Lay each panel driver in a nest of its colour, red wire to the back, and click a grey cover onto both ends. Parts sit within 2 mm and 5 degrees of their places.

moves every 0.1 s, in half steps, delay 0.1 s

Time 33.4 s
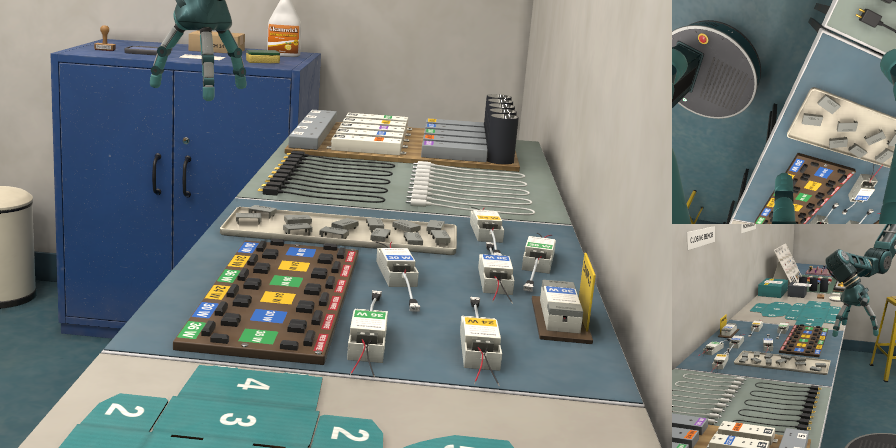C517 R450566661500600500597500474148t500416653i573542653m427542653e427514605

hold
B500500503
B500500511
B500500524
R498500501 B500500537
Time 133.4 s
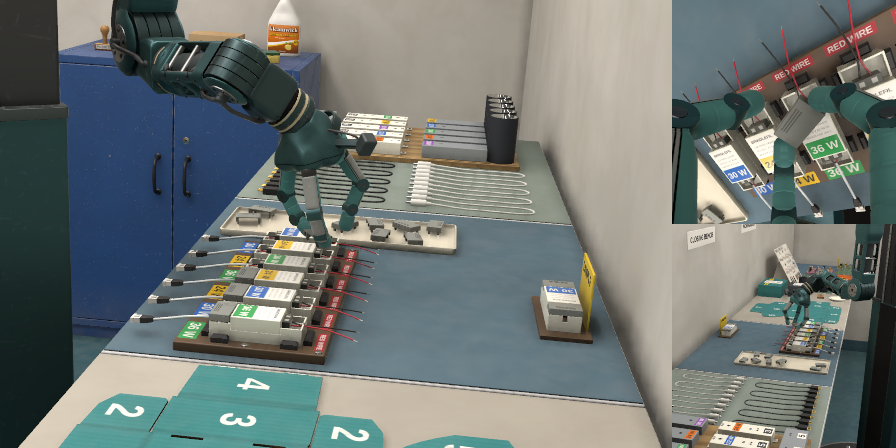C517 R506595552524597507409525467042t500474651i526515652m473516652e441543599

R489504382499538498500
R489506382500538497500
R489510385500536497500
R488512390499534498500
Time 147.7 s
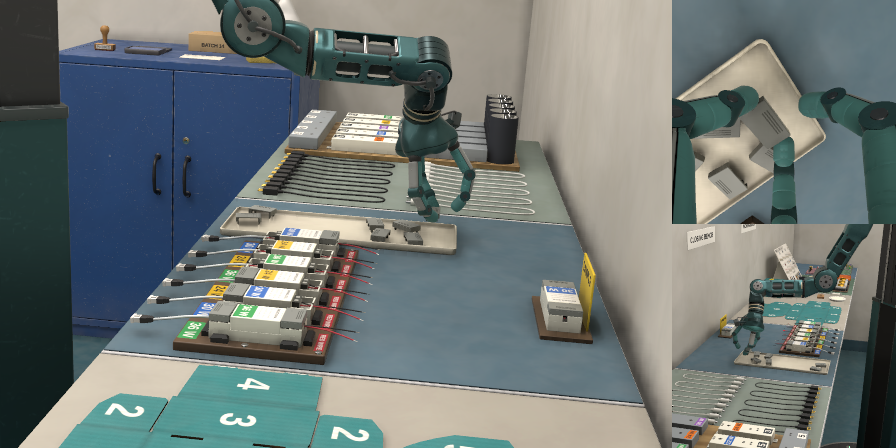C517 R551603625532595496539483409039t500469652i519511650m474515652e476535606

R440474455479424473500
R438478452478422474500
R434484450476420478500
R434488448475420481500
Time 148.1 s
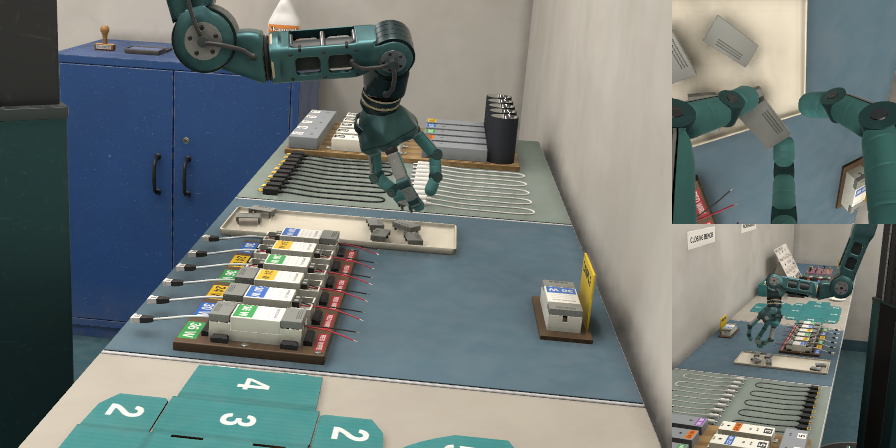C517 R539598616549587505574462444039t500469652i519511650m474515652e460540603

R431492444475422484500
R432496442475422484500
R431498440474424490500
R431498440474424492500
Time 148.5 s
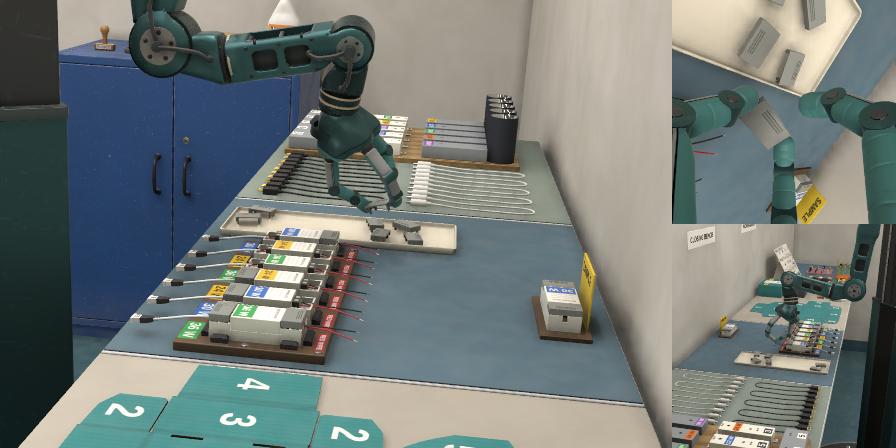C517 R525596606552583519585447498039t500469652i519511650m474515652e446543601

R431500437473424498500
R432502436473424501500
R436502434474424505500
R437502435473424508500
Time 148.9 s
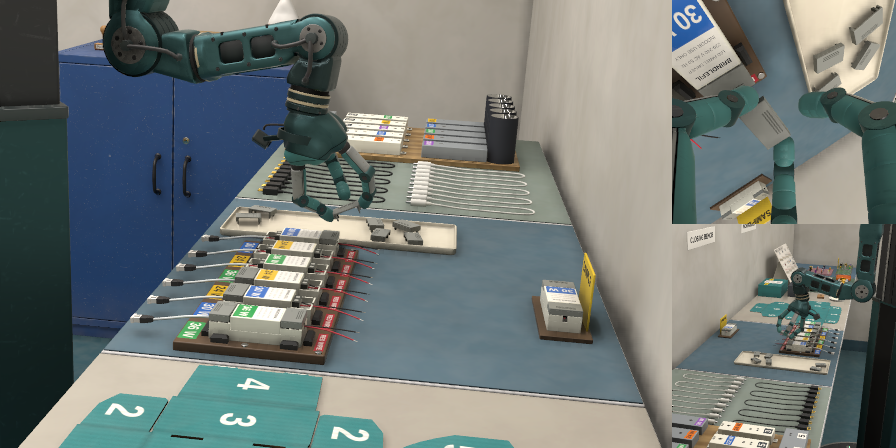C517 R510596593540587530571450550039t500469652i519511650m474515652e437543602

R438504434474422512500
R440504433474420515500
R440506433475420520500
R444508435476420521500
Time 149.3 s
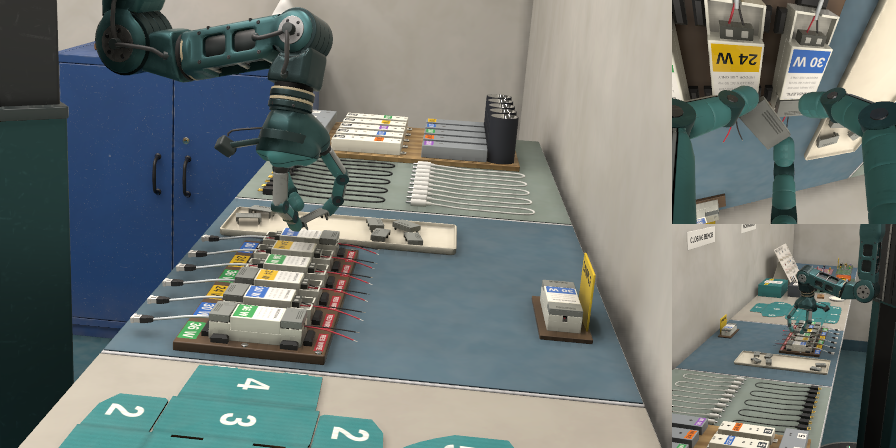C517 R497596580515594530536466587039t500469652i519511650m474515652e434543604

R447510435477420523500
R449510438478424524500
R455512446482432522500
R463514455485442519500
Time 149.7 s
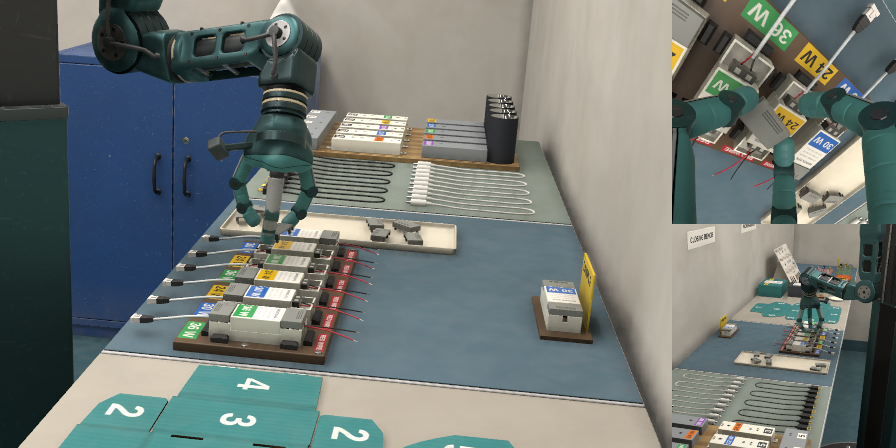C517 R485598567486598516488482598039t500469652i519511650m474515652e433543605

R473520468488456514500
R481522479492470509500
R491516489495484504500
hold
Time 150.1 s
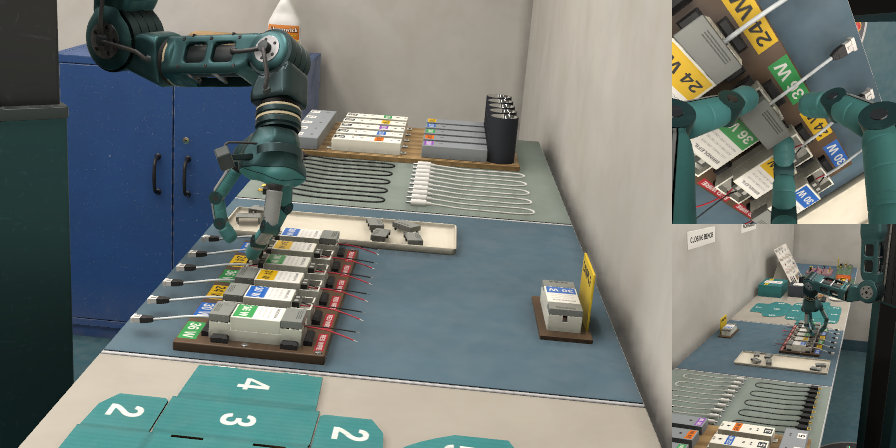C517 R480602561474597504463487592039t500469652i519511650m474515652e430543607

R500500500
hold
hold
R501504502
R500510503t500504499m506497498
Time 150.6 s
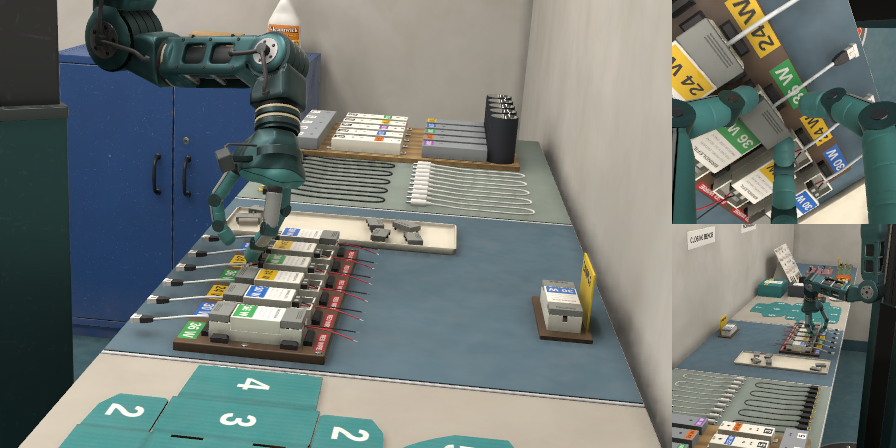C517 R480602560474597503462487592039t500469652i519511650m474515652e430543607

R501514502500502500500t500501500m502499500
R500514500t500499500m499500500
R502510499t500499500i501501500m499501500
R500506500t500498500i502501500m498501500
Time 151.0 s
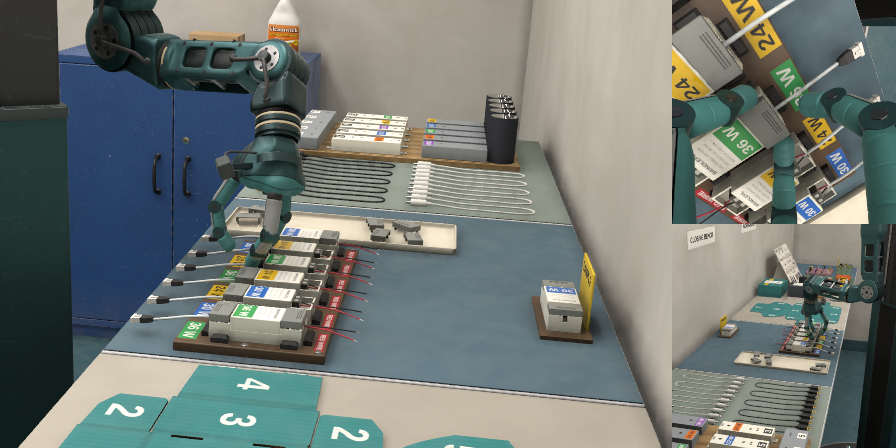C517 R480605561474597503463487592041t500468652i519511650m473516653e430543607

Rt500498500i503502500m498501500
Rt500496500i507504501m496502500
Ri509505502m497502500
Rt500498500i509505502
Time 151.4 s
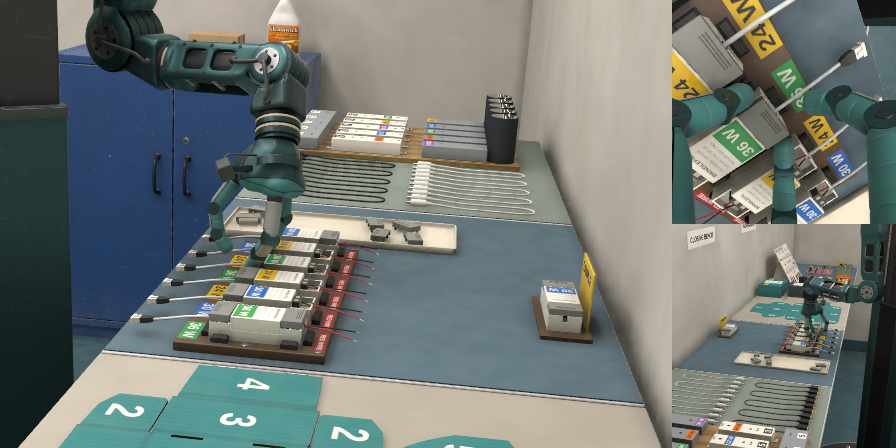C517 R480605561474597503463487592048t500464652i523513650m470517653e430543607

R500498500
R500488500
R501478502500498500500
R509468511500494500500i501501500
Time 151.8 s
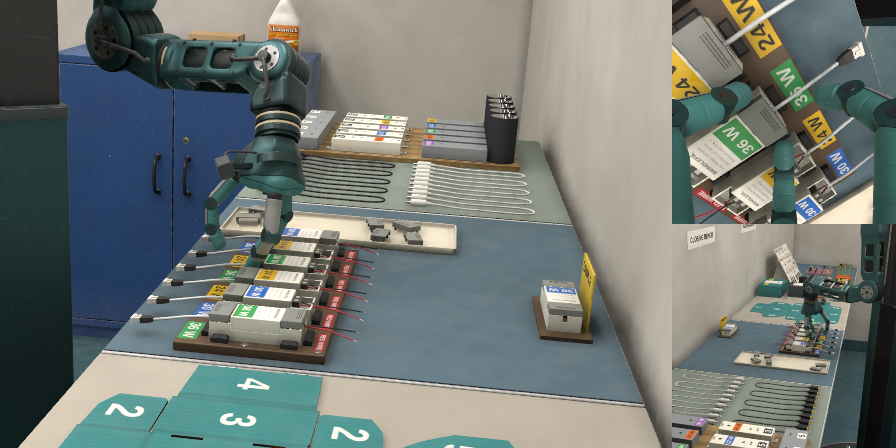C517 R480603561475597503462487592056t500463653i530518652m468518653e430543607

R520466525498490501500
R536472546500482503500
R551478562502474503500
R563484575504468502500
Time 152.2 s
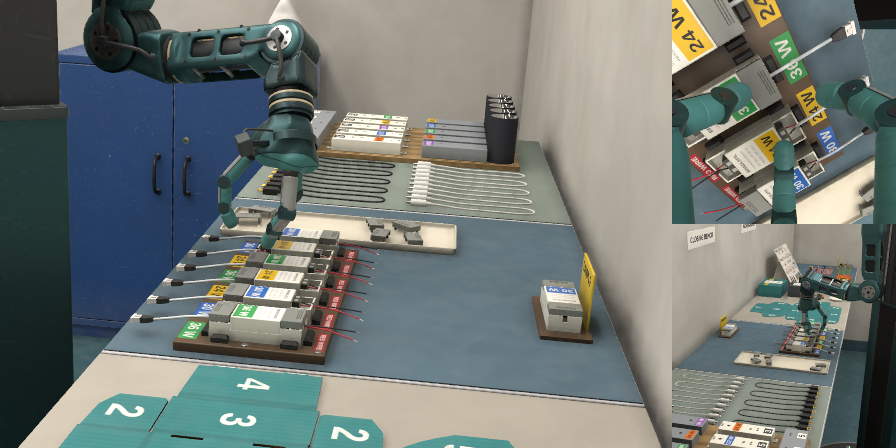C517 R485598567473596500454487588056t500463653i531518652m468518653e430543606

R570490580502466503500
R572494586504466505500
R573496588504466505500
R574498589501468504500
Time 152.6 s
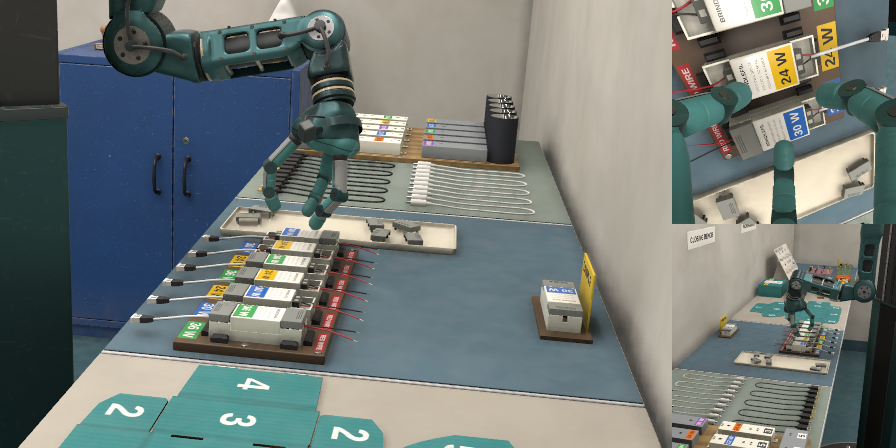C517 R499596583471596495435485574056t500463653i531518652m468518653e437543602

R574502592500468503500
R574504592498468501500
R573508590498468501500
R573510590497470502500
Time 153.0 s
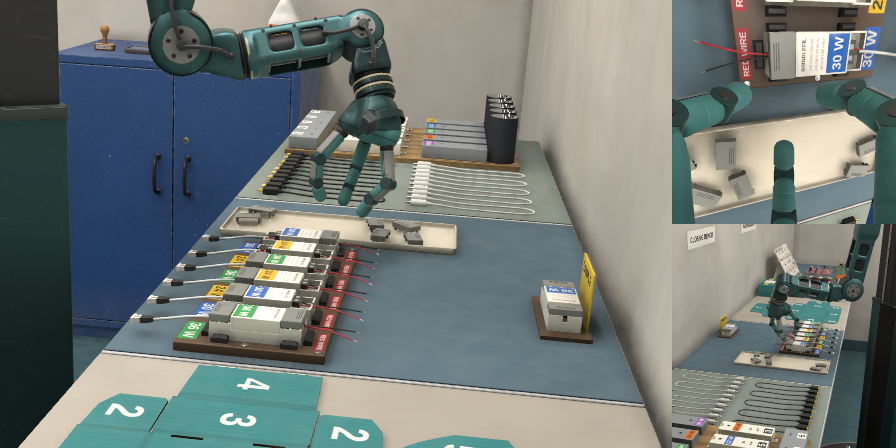C517 R514596602471595486420484558056t500463653i531518652m468518653e450542604

R573514590497472502500
R570518587497472502500
R564522579497474502500
R552524564498480501500
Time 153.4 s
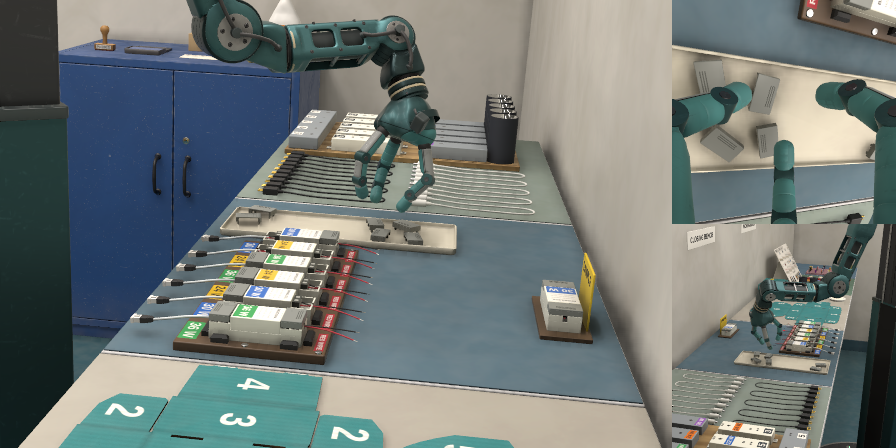C517 R530600621472593476409483539056t500463653i531518652m468518653e470536615

R538528546501484502500
R525528529501490502500
R512524516501494502500
R505514506
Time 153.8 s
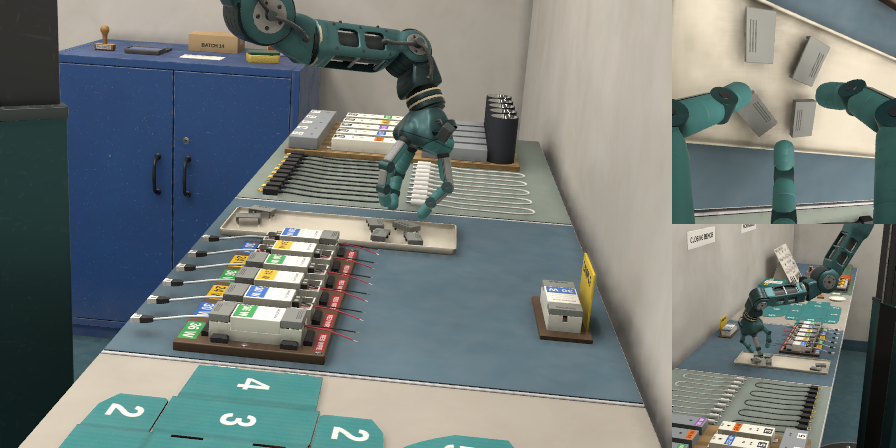C517 R536605628473593474407481531056t500463653i531518652m468518653e478531621

hold
hold
R499500498
hold
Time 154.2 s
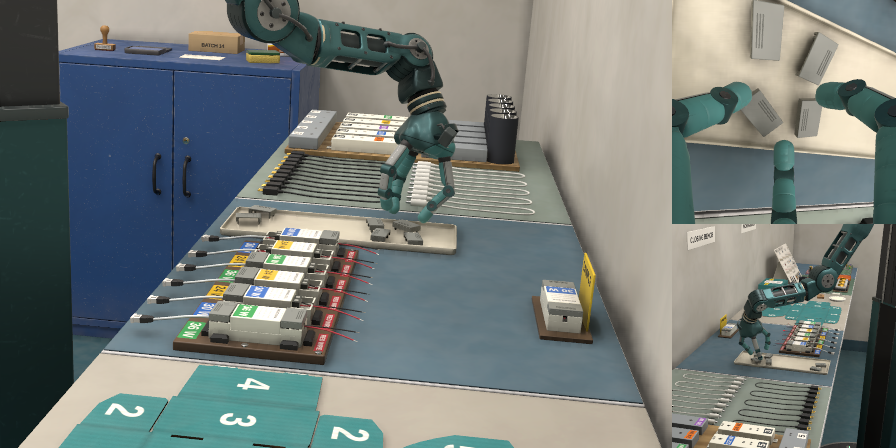C517 R536606629473593474407481531056t500463653i531518652m468518653e478531621

hold
R500512500
R500522500
R500524500
R500520500t500503500i498499500m503498500
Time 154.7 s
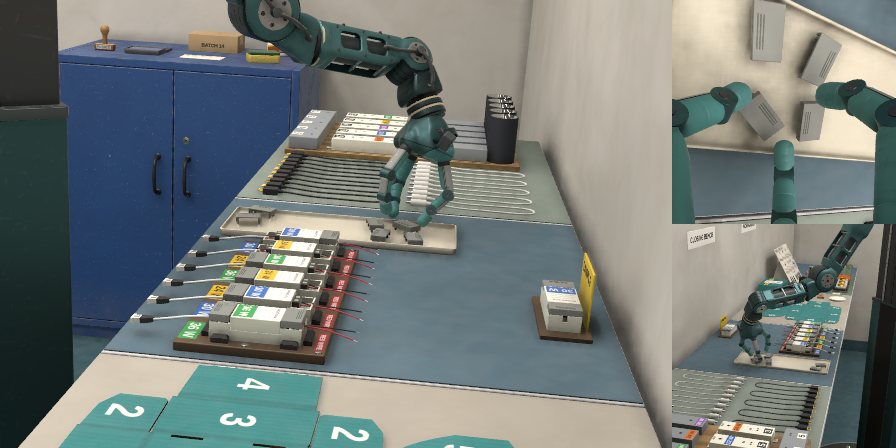C517 R536608628473593474407481531056t500463653i531518652m468518653e479531621

R500512500t500505500i496498500m505497500
R503506500t500505500
Rt500505500i496498500m505497500
Rt500501500i496498500m501500500
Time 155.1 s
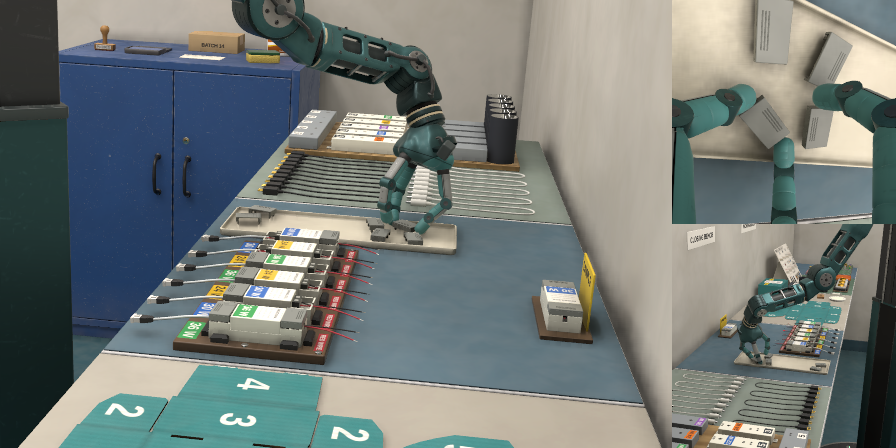C517 R536611628473593474407481531049t500467653i529516652m472516653e480530622

Rt500503499i498499499m504498498
Rt500506498i495497498m508495497
hold
Rt500506498i496498499
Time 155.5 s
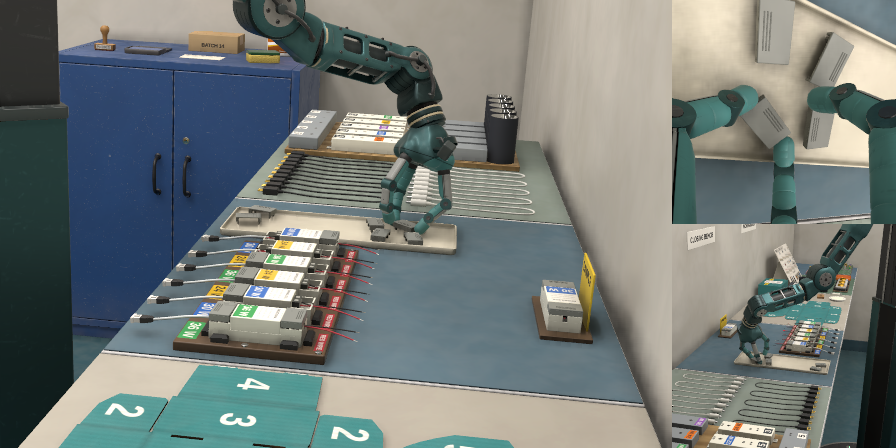C517 R536611628473593474407481531044t500469652i525514651m473515652e480530622

R498498501
R497486500
R496474498499502498500
R487464487499508498500
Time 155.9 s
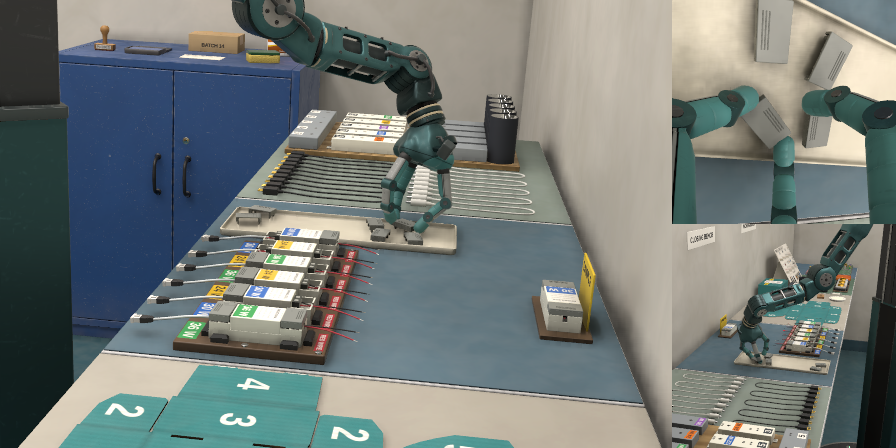C517 R536610628473593474407481531041t500469652i521512650m474515652e479531621

R474460472497514500500
R452462451500522500500
R434468435501528502500
R421476422502534503500
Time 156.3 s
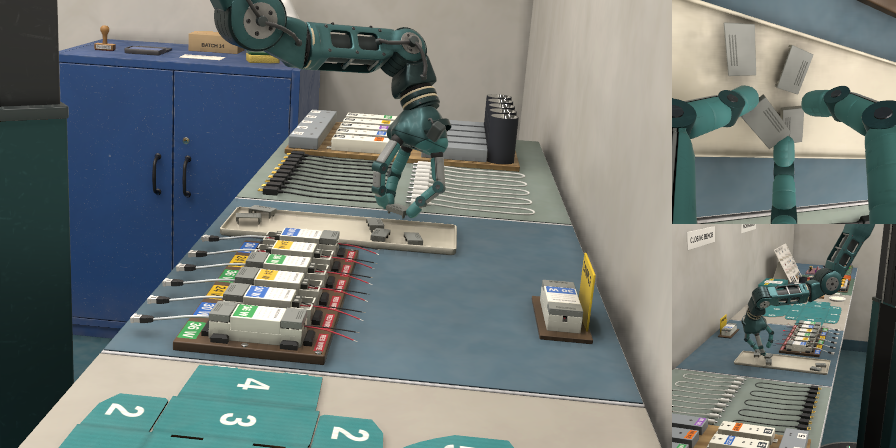C517 R529602622471593477411483542041t500469652i521512650m474515652e468537614

R417480415501536502500
R414486412501538502500
R414492412501538502500
R414496412500540503500
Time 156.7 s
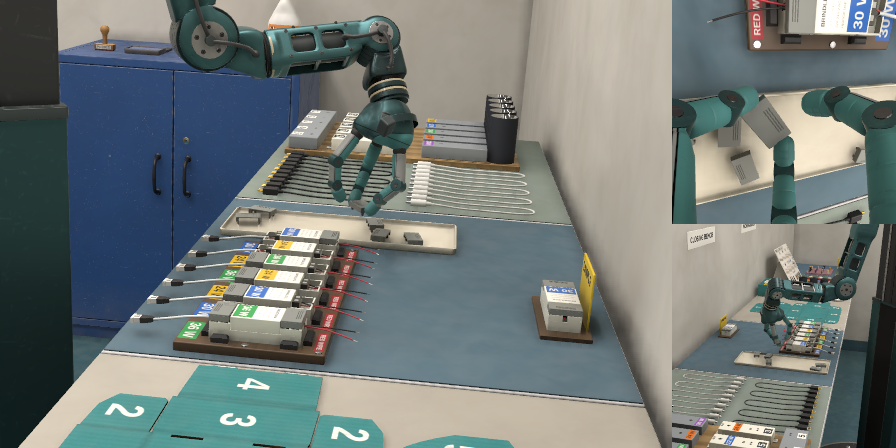C517 R514598607467593486422481560041t500469652i521512650m474515652e456541607

R412498414500540503500
R415500417498540501500
R420504420497538500500
R430510430496534501500
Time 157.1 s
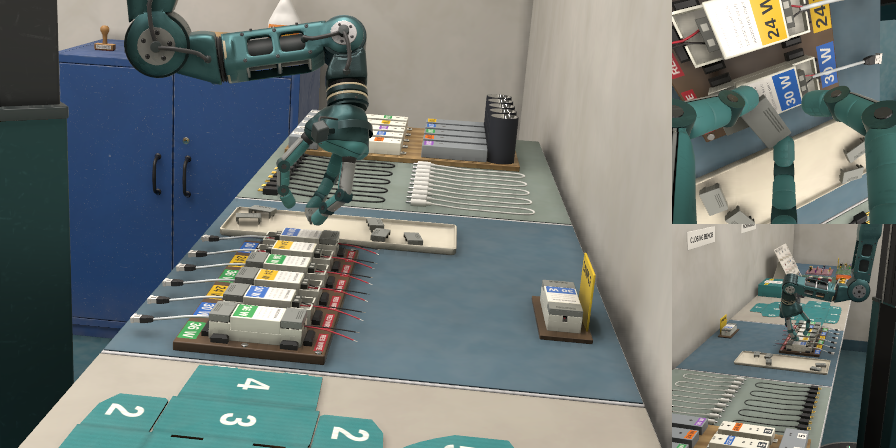C517 R494598588464593498445480581041t500469652i521512650m474515652e438543602

R443514443497530502500
R460518458497522502500
R472518471498514501500
R486512485498506501500
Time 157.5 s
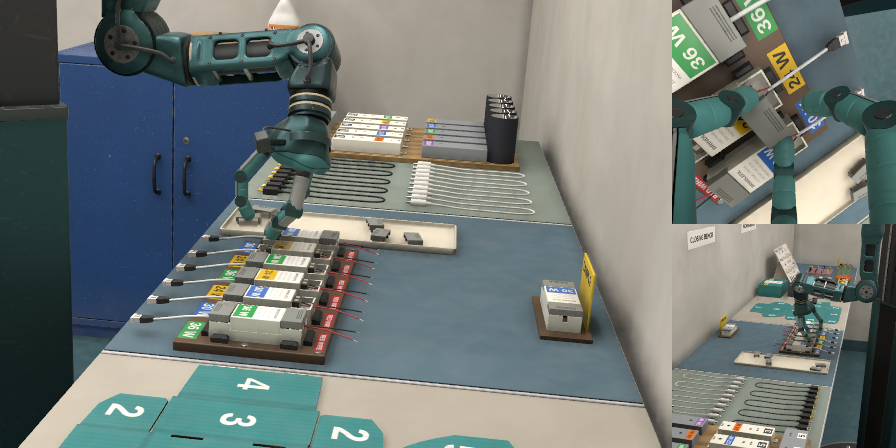C517 R484600578463593504461481590041t500469652i521512650m474515652e434543603

R496506495
hold
hold
R498504501
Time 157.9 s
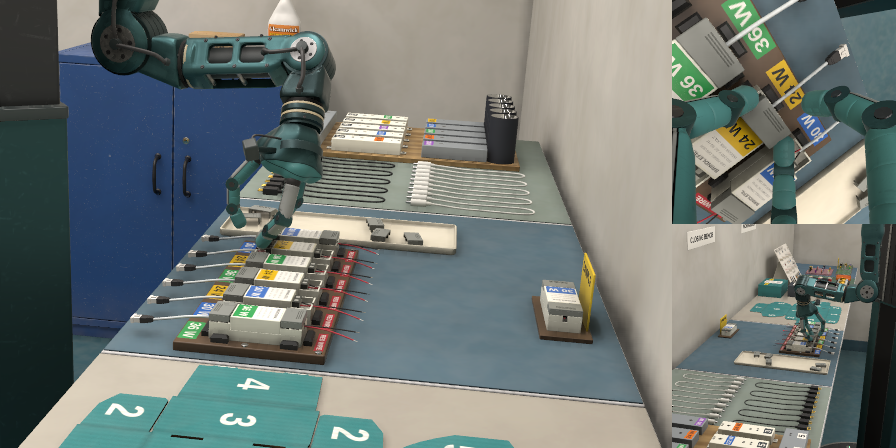C517 R482602576463593504464481591041t500469652i521512650m474515652e433543603

R498508501497500500500t500504499m505497499
R498512501t500502500m502499500
R498512501t500499500m499500500
R500510500t500499500i501501500
